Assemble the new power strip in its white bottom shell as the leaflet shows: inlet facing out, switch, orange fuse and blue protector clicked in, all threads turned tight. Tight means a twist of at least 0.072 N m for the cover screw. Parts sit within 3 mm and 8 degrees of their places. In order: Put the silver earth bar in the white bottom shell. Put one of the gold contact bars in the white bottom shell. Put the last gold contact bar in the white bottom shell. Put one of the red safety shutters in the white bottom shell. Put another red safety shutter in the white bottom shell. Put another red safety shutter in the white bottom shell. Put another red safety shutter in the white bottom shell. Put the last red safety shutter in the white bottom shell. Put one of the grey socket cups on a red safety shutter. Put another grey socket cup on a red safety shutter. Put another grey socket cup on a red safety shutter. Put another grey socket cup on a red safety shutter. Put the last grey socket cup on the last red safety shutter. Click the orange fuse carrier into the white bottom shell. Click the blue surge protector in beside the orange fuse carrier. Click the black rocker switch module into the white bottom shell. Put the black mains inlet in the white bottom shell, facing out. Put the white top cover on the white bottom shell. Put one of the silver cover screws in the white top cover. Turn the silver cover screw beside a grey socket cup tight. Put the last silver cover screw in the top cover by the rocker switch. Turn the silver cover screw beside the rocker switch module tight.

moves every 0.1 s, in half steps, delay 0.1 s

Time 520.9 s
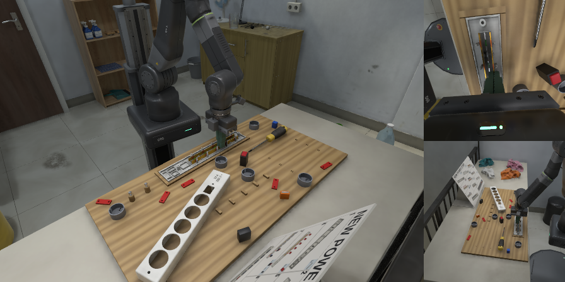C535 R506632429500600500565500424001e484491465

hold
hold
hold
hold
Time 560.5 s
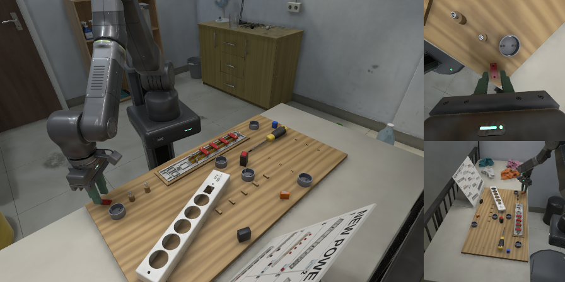C535 R420630369500600500489500401027e440502428

R501496503
R503496503
hold
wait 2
R501510503
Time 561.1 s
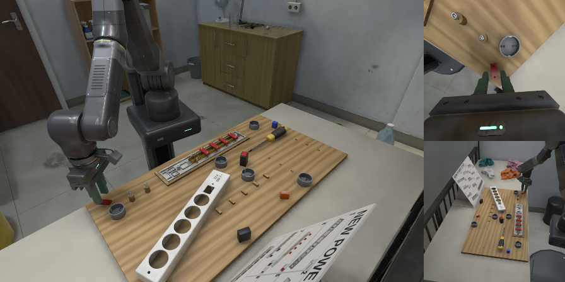C535 R420630369500600500488500401027e440502428

R502522505
R503524503
R502518501500502500500
R499510502
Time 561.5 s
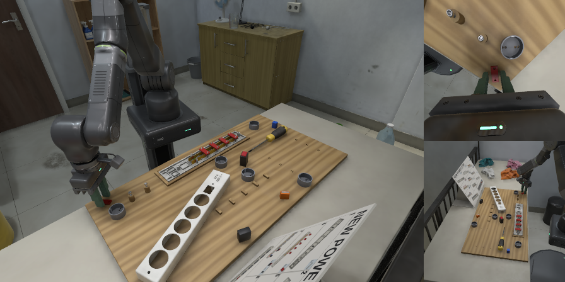C535 R420634369500600500488500401027e440504426

hold
R501498503
R501498503500500500473
hold
hold
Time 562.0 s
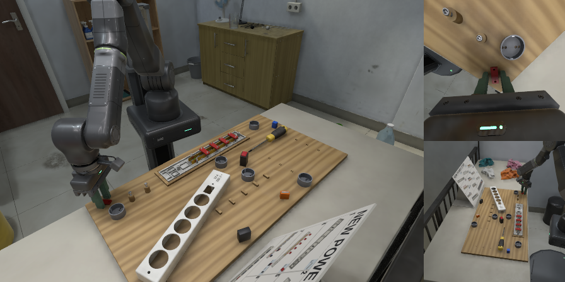C535 R420635369500600500488500401027e440505424

hold
hold
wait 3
R501484503
R505468504500502500500
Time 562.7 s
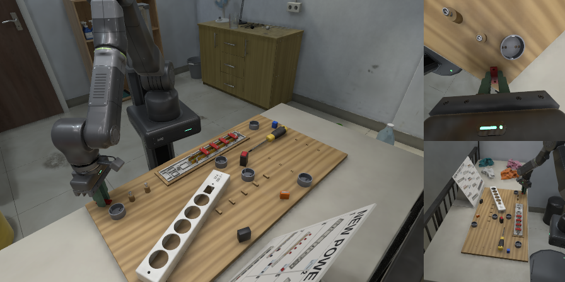C535 R420635369500600500488500401015e440505424

R519450515500512500500
R540444529500520500500
R563454546500524500500
R580474556500526500500
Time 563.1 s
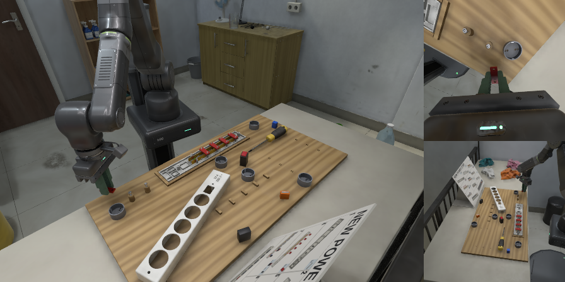C535 R428624375500600500475500403015e445497435

R589488562500528500500
R590496562500530500500
R590498564500532500500
R590500564501532498500
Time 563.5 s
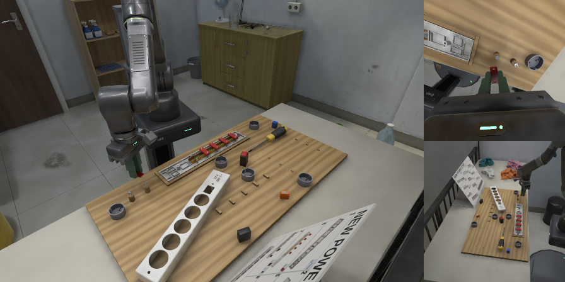C535 R447623388499600500454499411015e454491445

R590498562501532498500
R590498562501532498500
R590500562500528500500
R589502562500524500500
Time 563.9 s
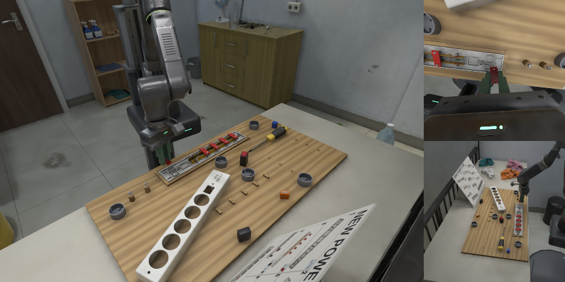C535 R464622399500600500437500422015e460489452

R585506560501522498500
R575512553501520498500
R551520534501514498500
R524522515501510498500
